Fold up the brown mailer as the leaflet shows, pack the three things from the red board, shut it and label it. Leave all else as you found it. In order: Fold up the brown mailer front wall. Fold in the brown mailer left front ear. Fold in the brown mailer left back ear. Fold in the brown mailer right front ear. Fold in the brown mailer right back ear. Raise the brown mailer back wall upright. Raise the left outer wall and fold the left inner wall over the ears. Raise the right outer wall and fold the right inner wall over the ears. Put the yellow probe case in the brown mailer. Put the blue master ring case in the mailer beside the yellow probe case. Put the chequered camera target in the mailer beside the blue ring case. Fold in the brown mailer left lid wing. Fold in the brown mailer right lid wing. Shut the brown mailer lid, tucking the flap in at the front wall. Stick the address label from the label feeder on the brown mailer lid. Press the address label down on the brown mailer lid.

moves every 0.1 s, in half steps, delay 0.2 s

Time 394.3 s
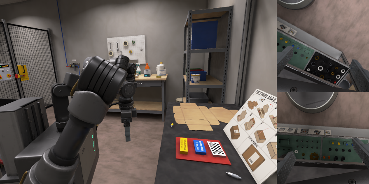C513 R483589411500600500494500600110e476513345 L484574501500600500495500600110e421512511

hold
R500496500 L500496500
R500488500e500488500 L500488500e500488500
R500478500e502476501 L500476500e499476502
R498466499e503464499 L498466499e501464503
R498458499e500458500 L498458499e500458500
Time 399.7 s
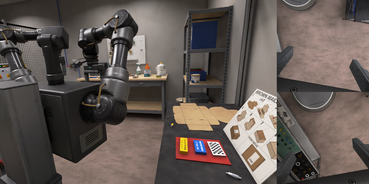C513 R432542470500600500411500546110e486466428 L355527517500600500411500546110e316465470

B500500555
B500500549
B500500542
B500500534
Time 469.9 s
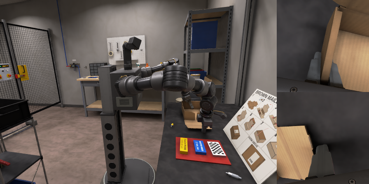C513 R593616456506595531482531407000e538525408 L611614554541591492481500402009e585523613

hold
R499502509 L502504501
R497504522500502500500 L502508501
R498496528
R501480524506500499500 L502508501
R505468529511500498500
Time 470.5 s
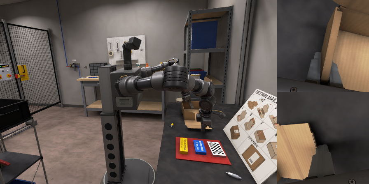C513 R593616459506595530481531407000e539525409 L612614554540591493481501402009e585523613

R505464532511500498500
R506468535508500498500
R507474536
R510476533504500501500
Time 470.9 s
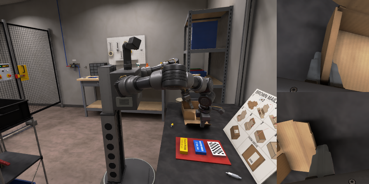C513 R593609463507593535481536409000e537523408 L612614554541591492481501402009e585523613

R508478532507498500500
R508484534506502492500
R508494539500510478500
R508508534497514469500e489504488
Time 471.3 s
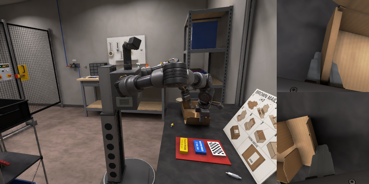C513 R595604470508592538482539410000e539521410 L612614554541591492481501402009e585523613

R506526523496514466500
R503520517492514468500
R502492516484512473500
R504468522480510480500
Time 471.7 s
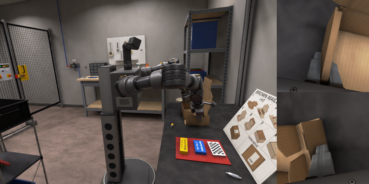C513 R596607475531589533482540410000e537523408 L612614554541591492481501402009e585523613

R506460530478506486500
R507464533479504491522
R507468529482502498500
R506476528487500501540
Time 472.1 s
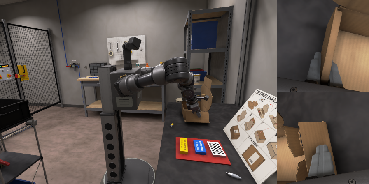C513 R597601480545587518481529406000e541517414 L612614554541591492480501402009e585523613

R506484530492500502533
R507494536496500502538
R509502537e522488543
R510508540
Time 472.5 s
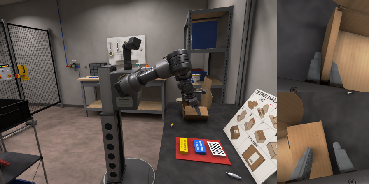C513 R598596486545589510480521404047e547509426 L611614554541591492480500402009e585523613

R510512543
R510516543494498501485
R509516537487498501500
R507512526486500503500
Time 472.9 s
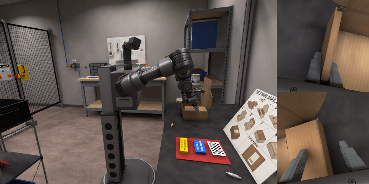C513 R600597495545589510480521404063e552508435 L611614554541591492480500402009e585523613

R502506511
hold
hold
R501504498
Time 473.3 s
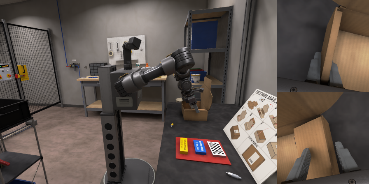C513 R601599500544590504480514403048e557507445 L611614554541591492480500402009e585523613

hold
hold
hold
R502514501485500504481
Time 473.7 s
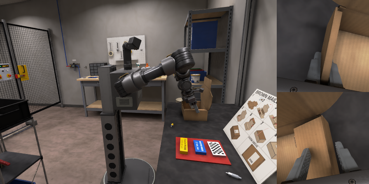C513 R601599500544590504480514403048e557507445 L611614554541591492480500402009e585523613

R503526502472500506480
R502534504478500504500
R502540501489500502500
R501556503499498502504
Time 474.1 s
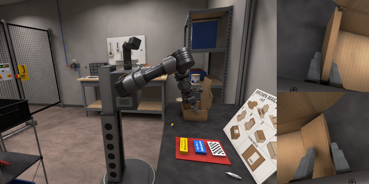C513 R601602500542591493480502402030e559507453 L611614554541591492481500402009e585523613

R503564502502500501486e518542512
R502544497
R499520487500500500472
R498510484
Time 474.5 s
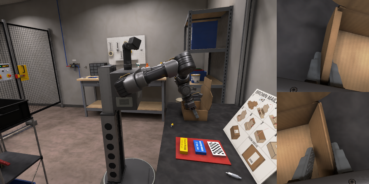C513 R601612500541591492480500402035e563513458 L611614554541591492481500402009e585523613

R499508490
R499506497499500502492
R500506500499500502494
R502508501
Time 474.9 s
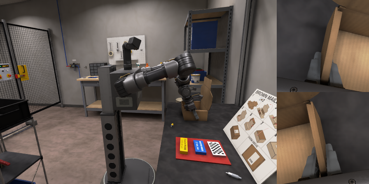C513 R600613498542591492480500402012e563514456 L611614554541591492481501402009e585523613

R502510501
R502516501
R502522501
R501530503500500500504
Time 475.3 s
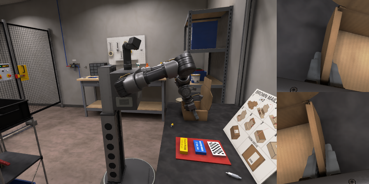C513 R600613498541591491480500402010e563514455 L611614554541591493481501402009e585523613

R501538503
R502538504
hold
hold
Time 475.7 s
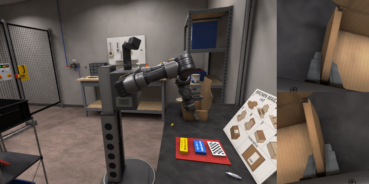C513 R600614497539592492480500402010e563515455 L611614554541591493481501402009e585523613

hold
hold
R504504501500500500500 L504504501500500500500
hold
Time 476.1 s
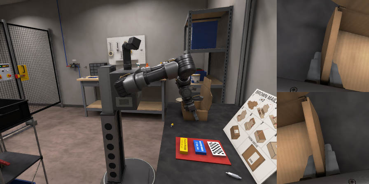C513 R600615498538592492480500402010e563516455 L611614554541591493481501402009e585523613

hold
R503502499
R500500500500500500504 L500500500
hold
hold
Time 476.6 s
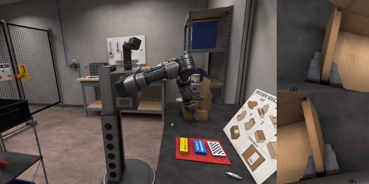C513 R600615498537592492480500402009e563516455 L612614554541591492481500402009e585523613

hold
hold
R500500500500500500510 L500500500500500500511
R500500500500500500507
hold
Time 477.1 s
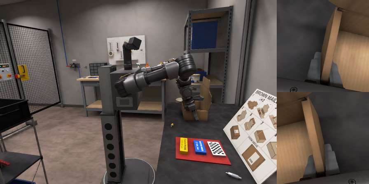C513 R600615498537593492480500402009e563516454 L612614554541591492481500402009e585523613

hold
R503514499498500496500 L497482501500498500504
R504534501498500492500 L491446499499498497500
R503540499498500492500 L488416499499500497505
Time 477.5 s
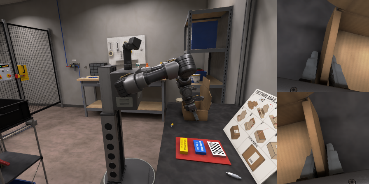C513 R600615498537593493480500402016e563516454 L612614554541591492481500402020e585523613

R503540499498500492500 L489402502
R501514498497500491505 L500412514500506500507
R497470498 L512432532498518496500
R493424500494502487511 L521448548497528491507e471480591
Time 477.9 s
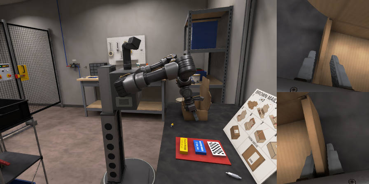C513 R600616498537593494481501402016e563517454 L609598554542590492481500402029e582512615

R488390504 L521460555496532488500e469496604
R478398493499508494505 L521468555494534487506e469514604
R474428471503520499500 L526474551493532488500
R473462451503530502500e471460471 L537478546493532488504
